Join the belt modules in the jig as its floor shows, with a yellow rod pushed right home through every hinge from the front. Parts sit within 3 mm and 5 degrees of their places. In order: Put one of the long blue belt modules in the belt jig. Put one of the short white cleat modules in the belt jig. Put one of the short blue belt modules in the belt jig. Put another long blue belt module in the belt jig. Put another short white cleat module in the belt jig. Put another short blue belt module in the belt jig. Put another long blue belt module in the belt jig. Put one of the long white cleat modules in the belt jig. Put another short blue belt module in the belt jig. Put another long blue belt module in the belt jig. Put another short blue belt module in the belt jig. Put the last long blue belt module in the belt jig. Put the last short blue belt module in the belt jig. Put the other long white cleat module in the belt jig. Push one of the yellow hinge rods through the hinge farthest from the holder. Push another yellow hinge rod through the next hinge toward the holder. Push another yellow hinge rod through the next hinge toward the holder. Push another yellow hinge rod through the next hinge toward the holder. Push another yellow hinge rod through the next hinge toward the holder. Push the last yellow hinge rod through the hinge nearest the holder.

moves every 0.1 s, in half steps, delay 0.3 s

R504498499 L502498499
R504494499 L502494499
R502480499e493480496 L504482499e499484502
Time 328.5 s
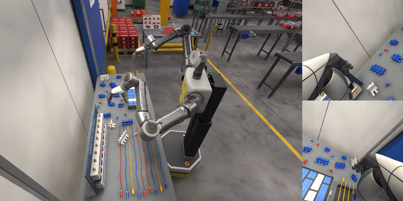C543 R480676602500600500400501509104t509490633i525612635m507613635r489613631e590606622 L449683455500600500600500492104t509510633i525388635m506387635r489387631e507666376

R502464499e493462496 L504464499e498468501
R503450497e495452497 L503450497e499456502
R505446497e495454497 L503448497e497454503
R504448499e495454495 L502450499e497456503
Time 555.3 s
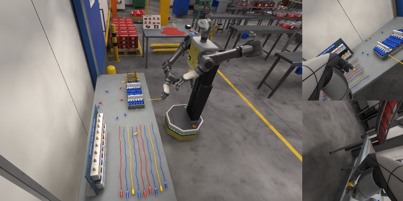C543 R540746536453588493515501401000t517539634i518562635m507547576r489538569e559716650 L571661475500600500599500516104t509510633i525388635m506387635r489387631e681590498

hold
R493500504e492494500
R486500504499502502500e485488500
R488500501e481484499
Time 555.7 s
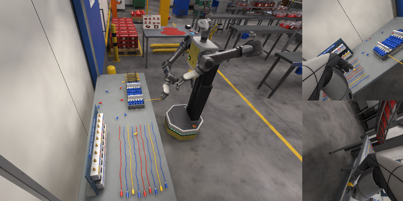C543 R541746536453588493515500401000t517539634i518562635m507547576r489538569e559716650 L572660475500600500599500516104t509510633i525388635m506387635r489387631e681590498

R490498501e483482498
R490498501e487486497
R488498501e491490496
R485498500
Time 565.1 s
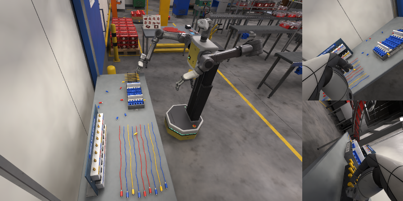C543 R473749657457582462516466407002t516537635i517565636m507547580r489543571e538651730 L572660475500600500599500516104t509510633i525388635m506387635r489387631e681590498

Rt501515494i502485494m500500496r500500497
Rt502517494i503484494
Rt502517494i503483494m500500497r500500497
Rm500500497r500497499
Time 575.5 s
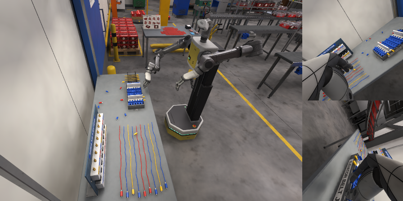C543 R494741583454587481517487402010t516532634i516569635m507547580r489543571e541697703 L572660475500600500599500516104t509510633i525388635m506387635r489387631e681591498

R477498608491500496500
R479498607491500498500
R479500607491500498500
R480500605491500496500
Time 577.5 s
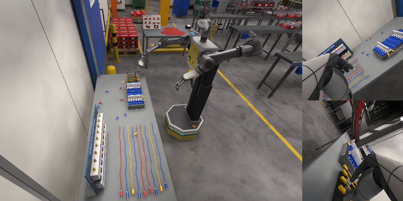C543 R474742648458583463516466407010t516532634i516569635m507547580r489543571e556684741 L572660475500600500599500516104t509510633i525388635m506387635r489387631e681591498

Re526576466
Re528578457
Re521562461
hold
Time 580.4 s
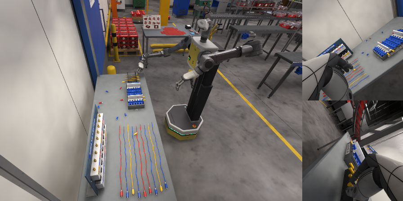C543 R475749648458583462516466407001t516537634i517563636m507547580r489543571e566710730 L572660475500600500599500516104t509510633i525388635m506387635r489387631e681591498

Rt503517494m500500497r500497499
Rr500497499
Ri502484494r500497499
Rr500498500
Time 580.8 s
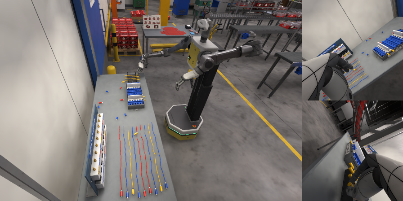C543 R475749648458583462516466407000t517539634i518562635m507547576r489542568e566710730 L572660475500600500599500516104t509510633i525388635m506387635r489387631e681591498

hold
Rr500498501
hold
hold
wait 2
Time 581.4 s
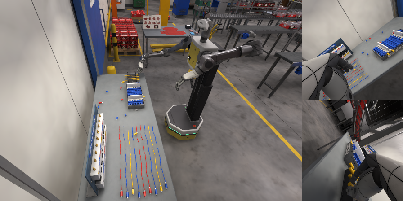C543 R475749648458583462516466407000t517539634i517562635m507547574r489537568e566710730 L572660475500600500599500516104t509510633i525388635m506387635r489387631e681591498

R504482501
R511466503
R529466507504500501500
R552478507509500502500
R577488510515500502500
R599496513518500504500
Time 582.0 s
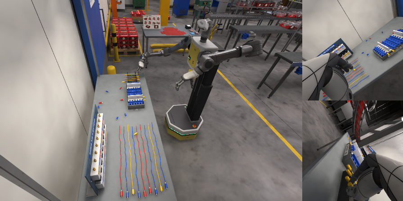C543 R477744648458583463516467407000t517539634i517562635m507547574r489537568e567708733 L571660475500600500599500516104t509510633i525388635m506387635r489387631e681591498

R608498510519500503500
R610500502519500503500e558506532
R607500488519498503500e552518515
R604502472517498502500
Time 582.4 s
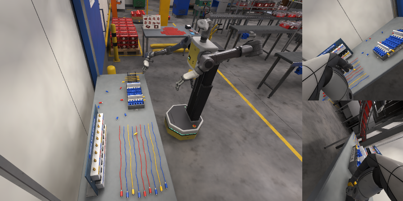C543 R496743651456586475516480403000t517539634i517562635m507547574r489537568e579707743 L572660475500600500599500516104t509510633i525388635m506387635r489387631e681591498

R595502452515500502500
R584502434513500503500
R569502419509500504500
R556502406507500502500e492564415
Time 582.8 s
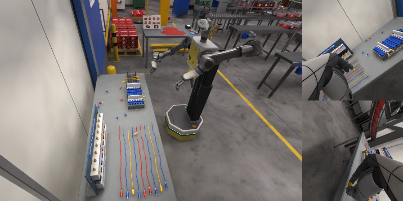C543 R518744646454588486517493402000t517539634i517562635m507547574r489537568e588713744 L572660475500600500599500516104t509510633i525388635m506387635r489387631e681591498

R540502400e482560403
R530502397e477550400
R524500396e477540399
R520500395e476532397
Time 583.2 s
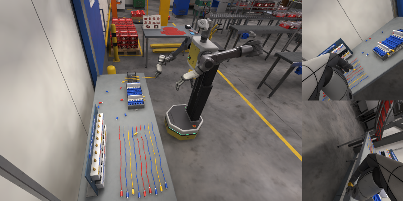C543 R530744627452588491517499401000t517539634i517562635m507547574r489537568e587726727 L572660475500600500599500516104t509510633i525388635m506387635r489387631e681591498

R520500395e478526396
R520502397e483520397
R520502395e487516398
R518500396e487510398
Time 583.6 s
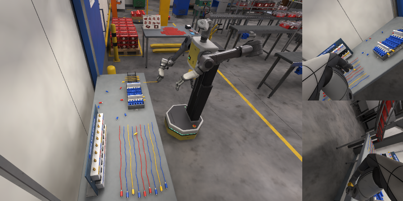C543 R534745604453588492517500401000t517539634i517562635m507547574r489537568e583733705 L572660475500600500599500516104t509510633i525388635m506387635r489387631e681591498

R520500395e474496410
R518500398e445474428
R510500404e440466437
R501502417
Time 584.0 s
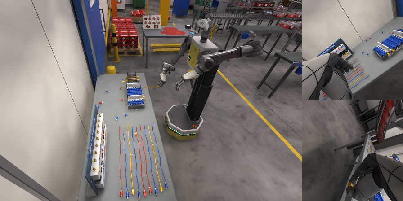C543 R538746580453588492517500401000t517539634i517562635m507547574r489537568e579735684 L572660475500600500599500516104t509510633i525388635m506387635r489387631e681591498

R491502442
R483500469
R485498490
hold
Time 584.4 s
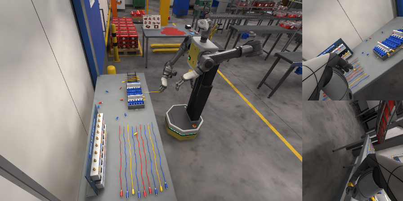C543 R538746562453588492517500401000t517539634i517562635m507547574r489537568e570730671 L572661475500600500599500516104t509510633i525388635m506387635r489387631e681590498

R501498504500500500500
hold
hold
R494500502501498502500
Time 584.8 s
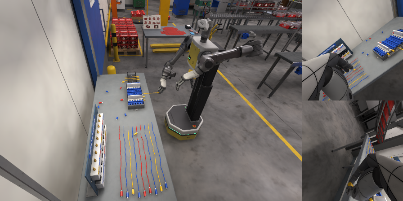C543 R536746561453588492517500401000t517539634i517562635m507547574r489537568e569729670 L572660475500600500599500516104t509510633i525388635m506387635r489387631e681590498

R488502503501496502500
R484500502
R482498501
R481498499
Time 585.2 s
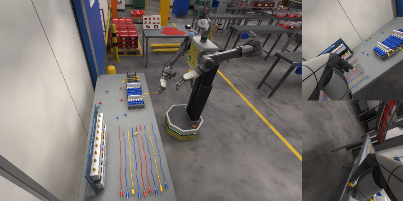C543 R534747561452587491518500402000t517539634i517562635m507547574r489537568e568729670 L572660475500600500599500516104t509510633i525388635m506387635r489387631e681591498

R483498498
hold
hold
hold
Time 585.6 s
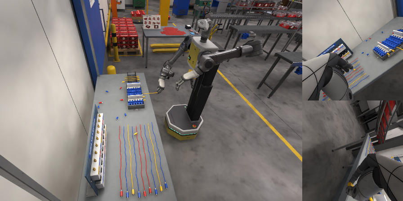C543 R530747560452587491518500402000t517539634i517562635m507547574r489537568e566727670 L572660475500600500599500516104t509510633i525388635m506387635r489387631e681591498

hold
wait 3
R479498499
R453498494
R437498490
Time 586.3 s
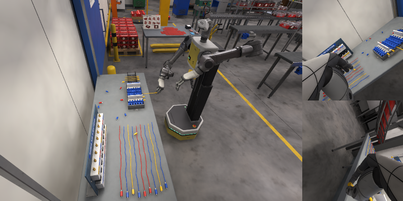C543 R530747560452587491519500402000t517539634i517562635m507547574r489537568e566727670 L572660475500600500599500516104t509510633i525388635m506387635r489387631e681591498

R431498490
R429496490
R429496490
R431498491
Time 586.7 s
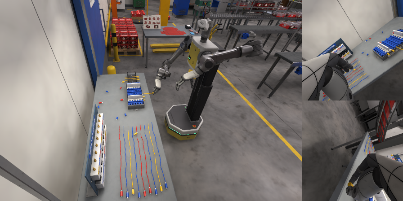C543 R518747558452588491519501402000t517539634i517562635m507547574r489537568e560722667 L572660475500600500599500516104t509510633i525388635m506387635r489387631e681590498

R433496491
R442496493
R455498493
R468498496
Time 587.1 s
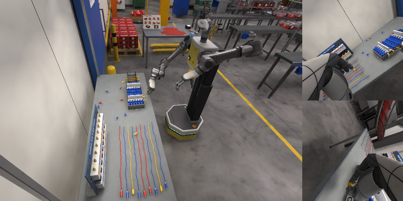C543 R502747555453588491519500402000t517539634i517562635m507547574r489537568e553715663 L572660475500600500599500516104t509510633i525388635m506387635r489387631e681590498

R481496499
R492496500500500500500
R499498502
hold
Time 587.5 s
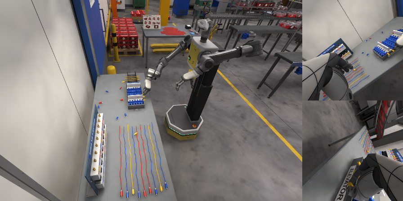C543 R494747554452588491519500402000t517539634i517562635m507547574r489537568e549711661 L572660475500600500599500516104t509510633i525388635m506387635r489387631e681590498

hold
Rt502512496i502488496r500499502
R499498502t501504499i501496499r500500501
Rt500499500i500501500r500500499
hold
Rt500499500r500500499
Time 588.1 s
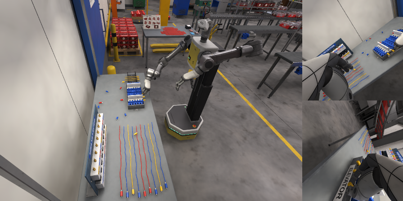C543 R494747554453588491519500402000t517539634i517562635m507547574r489537569e549710660 L572660475500600500599500516104t509510633i525388635m506387635r489387631e681590498

R499494502t500498500i500500499
R499482504t499496500i499502499
R501468510498500501500t499495500i499503499
R504470530496500499500t499494500i499503500
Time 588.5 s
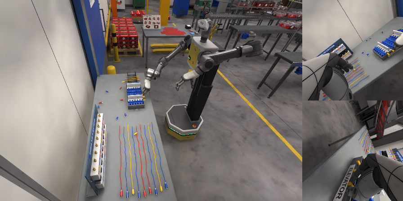C543 R494747554453588491519500402001t517538633i517564635m507547574r489537568e549710660 L572660475500600500599500516104t509510633i525388635m506387635r489387631e681590498

R510480553495500497500t500497501m500500502r500502501
R511490580491500498500i500502501m500499503r500504502e501514582
R507494602489500499500m500499504r500504502e507516604
R499500614489500497500m500500502r500504502
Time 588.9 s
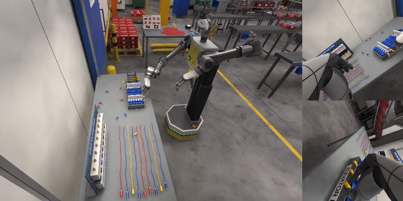C543 R494742558453588490518498402008t516533633i517567635m507547574r489537568e548711667 L572661475500600500599500516104t509510633i525388635m506387635r489387631e681590498

R491500614488500495500m500500502
R484500612488500495500m500501502
R478500610489502497500
R476500612487502497500
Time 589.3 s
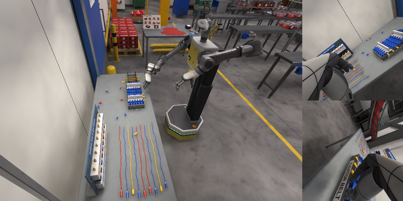C543 R495741579454587483518491402009t516532634i517569635m507547578r489542571e551714690 L572660475500600500599500516104t509510633i525388635m506387635r489387631e681590498

R478500611487500497500
R478500611487500497500e524478589
R476500612487500497500e525476584
R476500610489502497500
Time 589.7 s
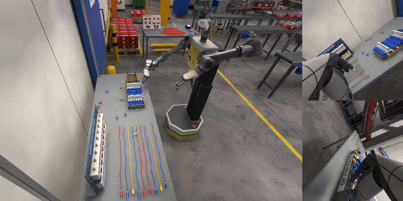C543 R491741602456586475517481403009t516532634i517569635m507547580r489543571e556711712 L572660475500600500599500516104t509510633i525388635m506387635r489387631e681590498

R473500609489502499500
R469502599489500499500
R463504585489500499500
R461506556
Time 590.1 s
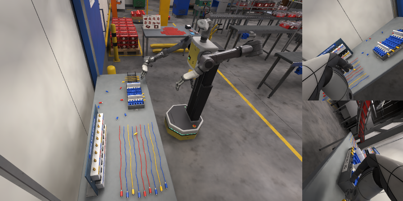C543 R485741625457584468516472405009t516532634i517569635m507547580r489543571e562706729 L572660475500600500599500516104t509510633i525388635m506387635r489387631e681591498

R466506528498500499500
R479502508
hold
hold
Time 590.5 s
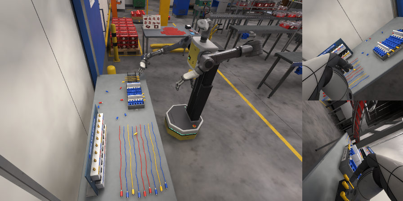C543 R477742640457582462516466407009t516532634i517569635m507547580r489543571e562702733 L572660475500600500599500516104t509510633i525388635m506387635r489387631e681591498

hold
R504512501
R504526501
R504530499
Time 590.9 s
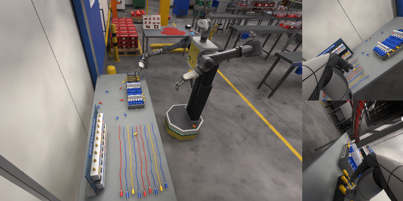C543 R476743640458582462516466407009t516532634i517569635m507547580r489543571e561702733 L572660475500600500599500516104t509510633i525388635m506387635r489387631e681591498

R502522501
R502512501
hold
hold
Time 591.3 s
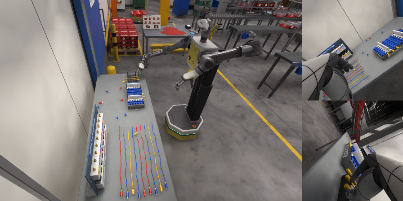C543 R476748640458582462516466407009t516532634i517569635m507547580r489543571e562705731 L572660475500600500599500516104t509510633i525388635m506387635r489387631e681591498

hold
R502500501t501502500i500498500
R502502501t501505500i500495500
Ri500495500
Rt501504500i501495500
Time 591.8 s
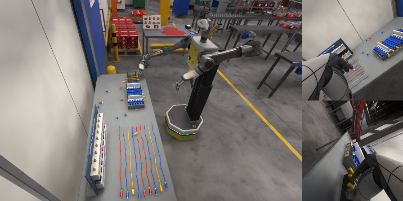C543 R476749640458582462516466407009t516533634i517569635m507547580r489543571e562705731 L572660475500600500599500516104t509510633i525388635m506387635r489387631e681591498

Rt501504500i501495500
R500498500t500501500i500498500
Rt501506498i501493497m500500499r500500499
Rt501513495i502487494m500500496r500500497
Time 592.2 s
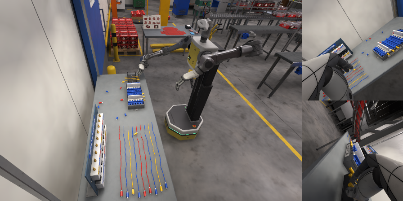C543 R476749640458582462516466407002t516537634i517564636m507547580r489543571e562705731 L572660475500600500599500516104t509510633i525388635m506387635r489387631e681591498

R502498501t502517493i503484493
Rt501516494m500500497r500500497
Rm500500497r500497499
Rr500497499
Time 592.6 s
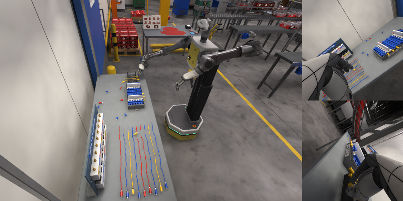C543 R476749640458583462516466407000t517539634i517562635m507548577r489543569e562705731 L572660475500600500599500516104t509510633i525388635m506387635r489387631e681591498

hold
Rr500498500
Rr500498501
hold
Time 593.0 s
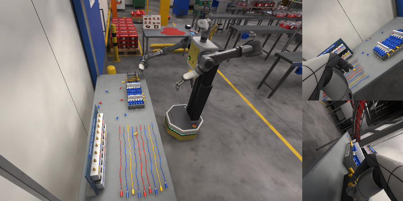C543 R476749640458583462516466407000t517539633i518562635m507548574r489540567e562705731 L572660475500600500599500516104t509510633i525388635m506387635r489387631e681591498

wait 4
R505482503
R511466503
R530466504504500501500
R552478509511500501500
R580488514515498502500
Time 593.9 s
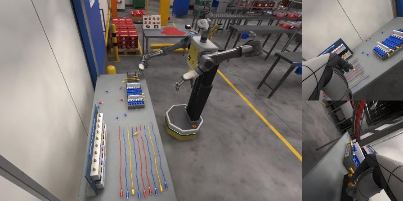C543 R476747640458583462516466407000t517539633i518562635m507548574r489538568e562704732 L572660475500600500599500516104t509510633i525388635m506387635r489387631e681591498

R601494514517498502500
R610498510519500503500
R612500501519500503500
R610500485519500503500
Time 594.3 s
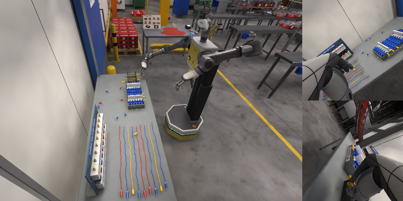C543 R489743642457585470516474405000t517539633i518562635m507548574r489538568e570701742 L572660475500600500599500516104t509510633i525388635m506387635r489387631e681591498

R605502468518500504500e540548485
R594502448516500504500e528562459
R583502432513500503500
R568502415511500501500
